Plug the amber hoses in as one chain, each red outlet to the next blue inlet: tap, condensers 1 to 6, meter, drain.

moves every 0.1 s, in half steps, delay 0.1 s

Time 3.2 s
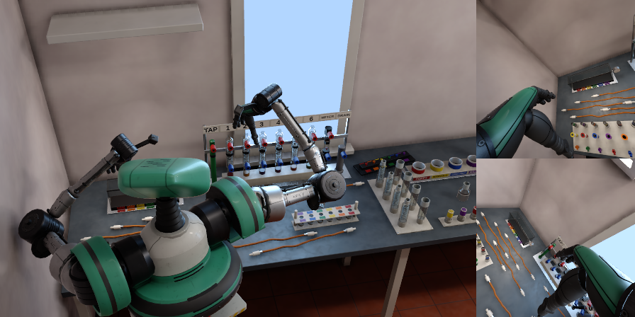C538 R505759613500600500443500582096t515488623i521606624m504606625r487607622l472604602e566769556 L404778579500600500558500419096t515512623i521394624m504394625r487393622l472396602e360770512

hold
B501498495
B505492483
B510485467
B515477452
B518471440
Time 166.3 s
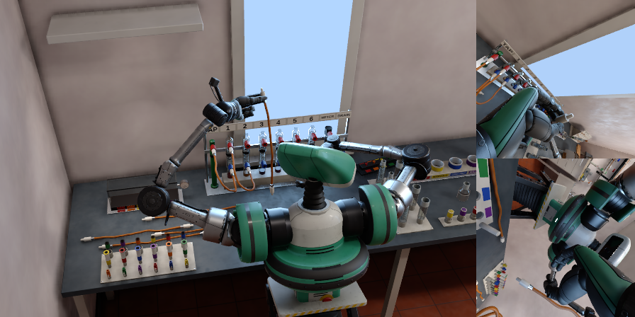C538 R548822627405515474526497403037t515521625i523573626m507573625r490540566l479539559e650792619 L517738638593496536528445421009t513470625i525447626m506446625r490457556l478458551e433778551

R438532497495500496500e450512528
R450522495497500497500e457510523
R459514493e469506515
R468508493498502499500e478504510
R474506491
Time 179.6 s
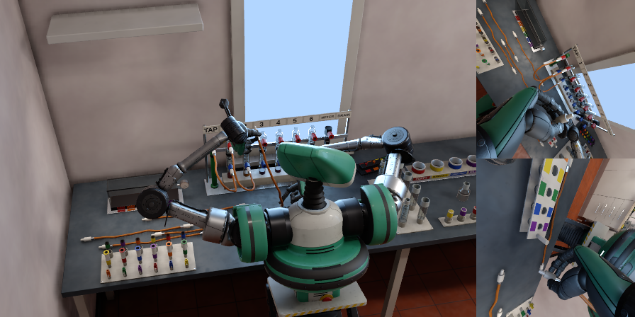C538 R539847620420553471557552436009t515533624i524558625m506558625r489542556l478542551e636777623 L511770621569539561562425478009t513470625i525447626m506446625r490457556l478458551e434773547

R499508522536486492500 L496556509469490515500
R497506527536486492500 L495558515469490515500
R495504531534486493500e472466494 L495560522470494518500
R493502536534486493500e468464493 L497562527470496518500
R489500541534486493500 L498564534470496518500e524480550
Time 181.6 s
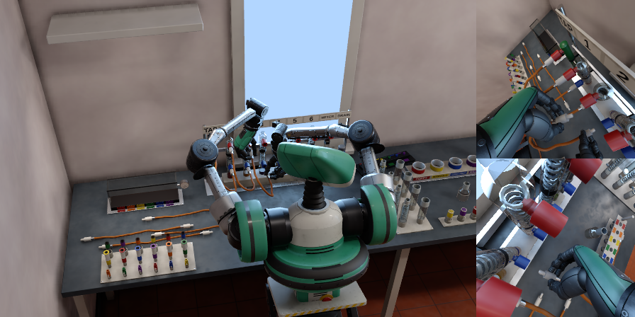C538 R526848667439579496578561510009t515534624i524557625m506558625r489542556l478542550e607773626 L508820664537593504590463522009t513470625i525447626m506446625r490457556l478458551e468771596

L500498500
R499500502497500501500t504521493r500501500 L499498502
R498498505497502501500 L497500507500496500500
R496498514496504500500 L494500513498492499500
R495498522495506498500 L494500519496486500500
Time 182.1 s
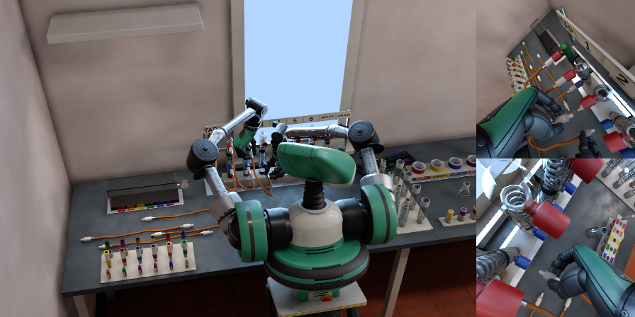C538 R526848668438579496578562507009t515534624i524558625m506558625r490543556l478542550e606774626 L507820665537593505589462525009t513470625i525447626m506446625r490457556l478458551e469771597

R493498525494506499500 L492500523496484500500
R495498522494504499500 L492500523496488500500
R497498516 L495500517498492499500
R497500512500502500500 L497498512
R498498510500502500500 L499498508
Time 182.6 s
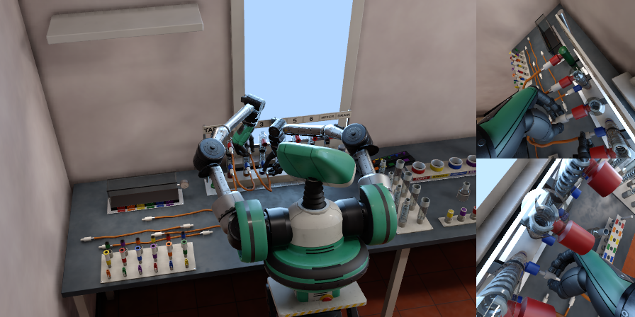C538 R525848674439579495579561502009t515534624i524558625m506558625r490543556l478542550e602778627 L506820670537593506586463534009t513470625i525447626m506446625r490457556l478458551e474773600

R499498506 L499498506
R500498504 L499500506
hold
R499498502
hold
hold
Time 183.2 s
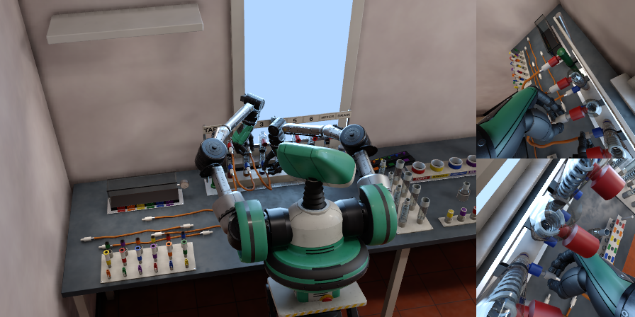C538 R525848675439579495579561502009t515534624i524558625m506558625r490543556l478542550e601778627 L505820671537593506586463534009t513470625i525447626m506446625r490457556l478458551e475773601

hold
R499498506502500495500t506533484i496482492m499485492r500500501l501500501 L500498504498500505500t506461483i494519491m499517491r500500501e518490504
R498498510505502489500t509546470i495474487m498477487 L500498511497500512500t509448468i491527485m498524484e534486508
R494498513506502487500t509547469i495474486m498476486 L501498513498500514500t510447467i492528484m498525484e537488510
R493496516505500489500i496473486r500500499 L500498515499500513500t511447466i493529483r500500499e535494511
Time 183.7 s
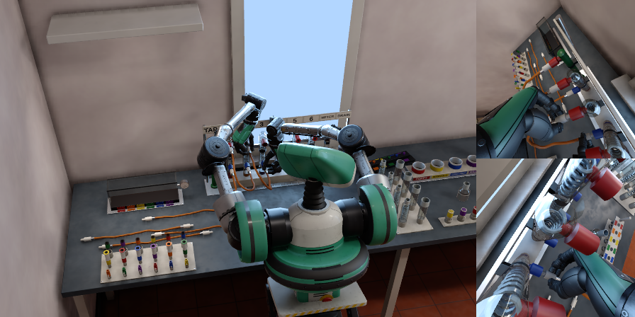C538 R525848675443582497582557503007t515536624i523558625m506558625r490543557l478542551e596778626 L505820672532594504588468535007t512468624i524447626m506446625r490457557l478458551e480771602

R496498520501500503500m498475485 L498500519501500498500t511448467i492529484m498526483e514500504
R498502519496500518500i495472485 L495502522505500483500
R499502522496500529500 L496502520508500473500
R497502523495500531500 L496504520507500470500
R497500523495500531500 L496504520507500470500
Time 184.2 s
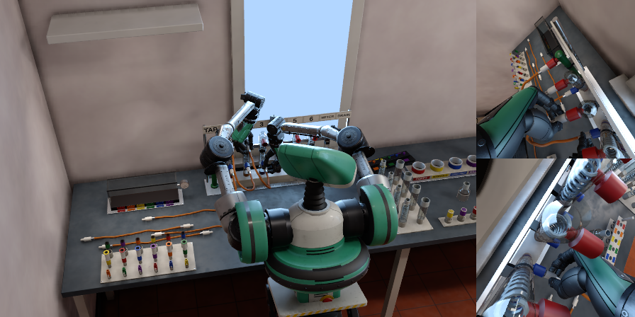C538 R524848677435576495576565502007t515537623i523558626m506558625r490543556l478542551e602781628 L505819673541591506585459534007t512467624i524446627m506445626r490457556l478458551e477773601

R496500520497500527500t508545470i496473486 L497504521507500475500
R494498519501500507500 L500500520504500495500
R490494517506502485500 L502498521501500518500
R490494517507502475500 L500498520499500528500
R492496518508500473500 L498500519499498528500
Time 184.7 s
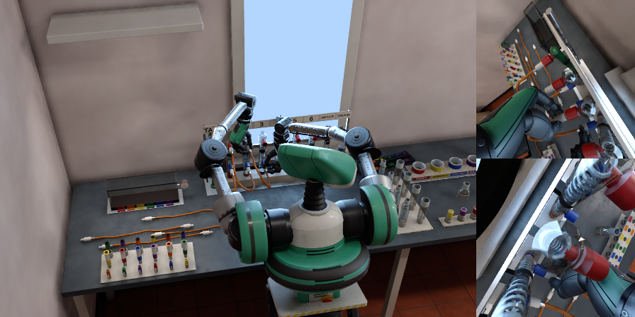C538 R524848677433574495574568501007t514538623i523559626m506559626r490543556l478542551e601781628 L506819674545589506583456533007t512466624i524445627m506444626r490457556l478458551e478773602

R492498518507500479500 L500500520498498523500
R493496516506502485500 L500498520499500517500
L500500520500500509500
R495498515503500497500
hold
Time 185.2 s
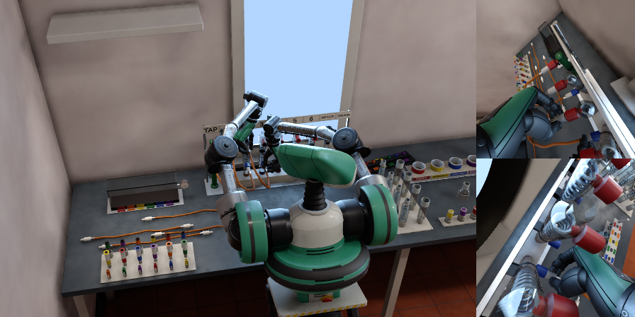C538 R524848678444583497583556502007t514538623i523559626m506559626r490543556l478542551e594780626 L505819674531595503589470535006t510465623i524445627m506443627r490457556l478458551e484772604

hold
R498500519500500509500 L498502519505500493500
R500502520499500517500 L498502519506500485500
R501504518497500527500 L496504520509500475500
R501504518496500529500 L494504519508500473500
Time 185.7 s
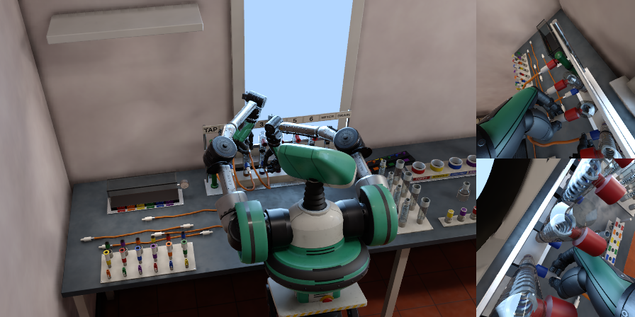C538 R524848678439579496579561502007t514538623i523559626m506559626r490543556l478542551e599781628 L505819674537593505586464535007t511465623i524445627m506443627r490457556l478458551e480773602

R498500519500500509500 L497502516503500493500
R493496516505502485500 L502500514499500517500
R491494516508502471500 L504498515498500530500
R491494516508502471500 L504498515498500523500
R493496516506500481500 L501500513499500513500
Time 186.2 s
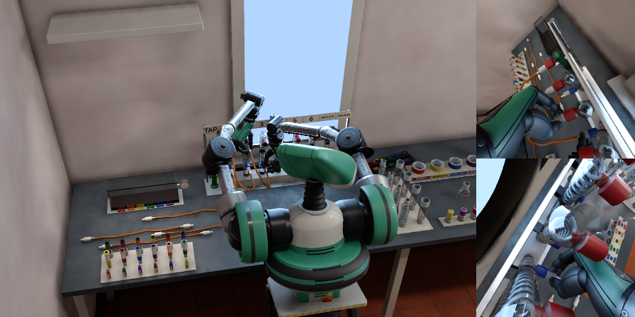C538 R524848678444583496583556503006t514538623i523559626m506560626r490543556l478542551e592781626 L506819675532595504588468535007t511465623i525444627m506443627r490457556l478458551e484773604

hold
hold
R500498511t508541474i496473487m499474484l500500499 L499500508503500499500t510453471i492530484m498527483
R500500504502500501500t507535480i497477489m499478487 L499500502502500495500t509459478i493526487m499524486
R500500500500500500500t506529485i497481491m499481489 L500500500t507465483i494523489m499521488
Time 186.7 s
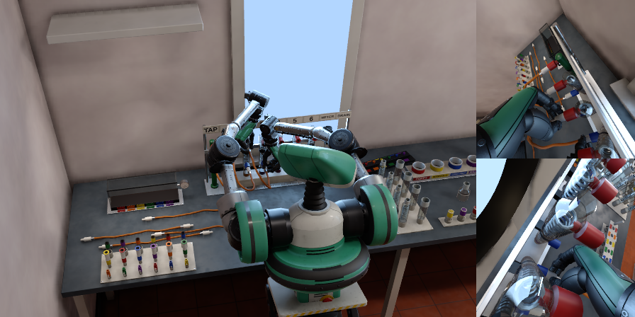C538 R524848678449586497586552503006t514538623i524559626m506560626r490543556l478542551e591780626 L506819675530595504589470535007t512465623i525444627m506443627r490457556l478458551e483772603

R502500496t504526488i497483493m499483491 L501498498502500496500t506468486i494521491m499519490
Rt504523490i498484494m499485492 L501498498t506470488i495519492m499517491
Rt504522491i498485495m501486493 Lt506471488m500518491
Rt503521491i497487495m501487493 Lt506471489i492517493m502517492
Rt503520492i497487495m500488494 Lt507471490i493516494m505515493
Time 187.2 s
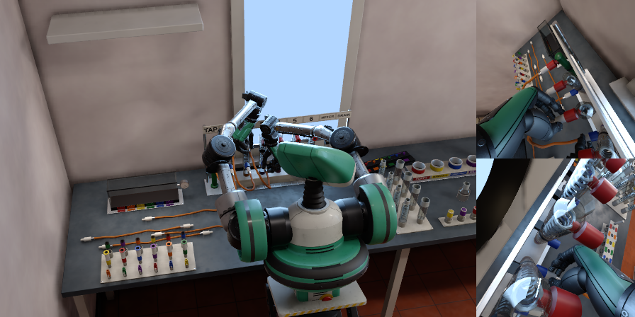C538 R524848677449586497586552503008t515537623i524559626m506559626r490543556l478542550e592780626 L505819675533594504588468536008t511468624i527446626m501444626r490457556l478458551e482772603

Rt502515495i498490497m499491496 Lt506472490i493515494
Rt501505499i500497499m500497499 L503500497t505480493i495509496m502509494r500501502l500500501
Rt500500499i501500500m500501500 Lt502496497i498498498m499497497r500501504l500501503
Rt500499500i500501500m500501500 Lt501506499i500487499m499488498r500502508l501502507
Rt500499500i500502500m500502500 Lt502508500i501486499m500487500
